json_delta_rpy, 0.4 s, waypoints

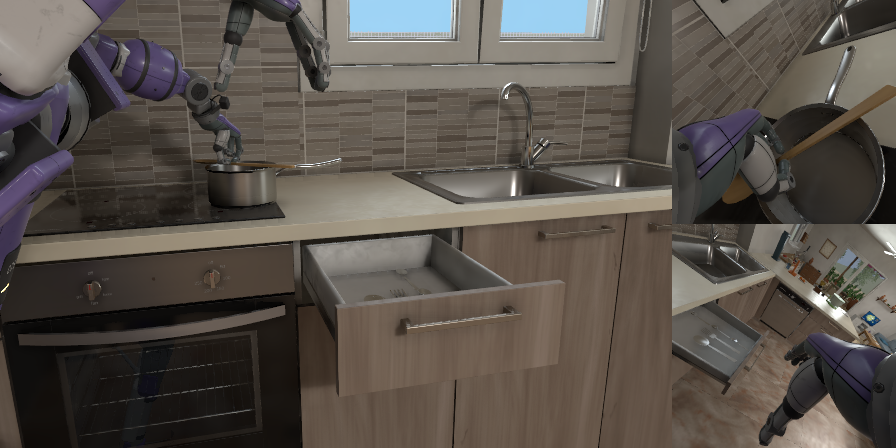R 353 42 460, 0 0 -100, 100 0 0, 96, tips 15 -12 123, 21 106 124, 4 106 125, -13 107 122. L 328 737 259, 1 -1 -100, -59 -81 0, 4, tips 18 -34 106, 18 -61 107, 6 -45 63, -10 -43 56. Camera 268 -642 456, 23 94 -25, 97 -24 -2

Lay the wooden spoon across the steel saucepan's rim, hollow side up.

{"right": {"position": {"x": 0.1, "y": 0.4, "z": -0.1}}, "left": {"position": {"x": -0.2, "y": 0.0, "z": -2.4}, "rotation": {"roll": -0.1, "pitch": 0.1, "yaw": 0.0}, "grip": 0.10, "thumb": {"thumb_x": 0.0, "thumb_y": 3.6, "thumb_z": 1.3}, "index": {"index_x": 0.0, "index_y": -3.4, "index_z": 0.0}, "middle": {"middle_x": 0.0, "middle_y": 0.8, "middle_z": 1.2}, "ring": {"ring_x": 0.0, "ring_y": 0.9, "ring_z": 0.7}}}
